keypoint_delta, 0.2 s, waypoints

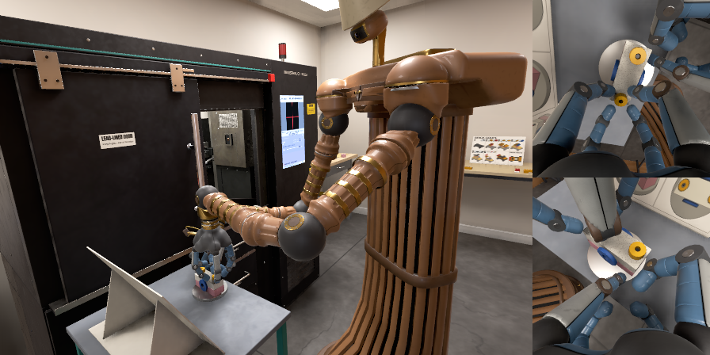R -246 605 1019, -6 70 -71, -67 50 55, 15, tips 0 0 179, 35 0 132, 0 34 132, -34 0 132. L -210 547 927, 0 100 0, -35 0 94, 38, tips 0 29 179, 29 0 179, 0 -29 179, -29 0 179. Base. Camera 1492, -1 22 98, 100 5 0

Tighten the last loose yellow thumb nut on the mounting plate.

R500504498498504504504499500t500502499i500500500m500500500r500500500 L500502499498499500501499501t500499500i499500500m500500500r500500501 B500500500
